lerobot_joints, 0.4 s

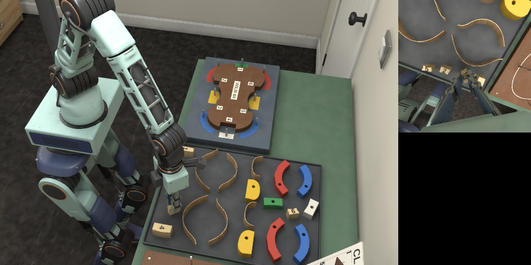R joints 36 24 5 123 -4 33 -67, 368 -211 81, 0 0 -100, 63 -78 0, 16. Torso joints 408. Base. Camera 578 -859 1150, -14 65 -75, 98 20 0
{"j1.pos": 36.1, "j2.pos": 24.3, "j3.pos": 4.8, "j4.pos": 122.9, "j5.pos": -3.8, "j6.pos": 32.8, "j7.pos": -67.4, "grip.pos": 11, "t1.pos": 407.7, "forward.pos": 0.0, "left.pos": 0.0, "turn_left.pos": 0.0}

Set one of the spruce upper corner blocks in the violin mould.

{"j1.pos": 28.6, "j2.pos": 14.2, "j3.pos": 9.7, "j4.pos": 127.2, "j5.pos": -4.4, "j6.pos": 38.8, "j7.pos": -64.3, "grip.pos": 6, "t1.pos": 407.6, "forward.pos": -0.2, "left.pos": 0.0, "turn_left.pos": 0.0}
